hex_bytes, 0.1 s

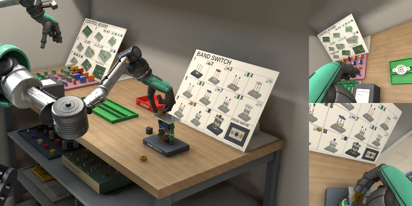R 25 550 1443, 0 100 0, 99 0 10, 16, tips 15 32 124, 23 63 125, 6 64 126, -10 40 66, -22 39 59. L -422 398 1799, 0 100 0, -39 0 -92, 96, tips 15 12 123, 21 -106 124, 4 -106 125, -13 -107 122, -28 -104 102. Base. Camera 1525, 0 34 94, 100 -1 0

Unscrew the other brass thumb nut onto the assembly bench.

8037F67FF80280056AFFF8008008007F97F47FD800800800800800800800800800800800800800800800000800800800800800800800800800800800800800800800800800800
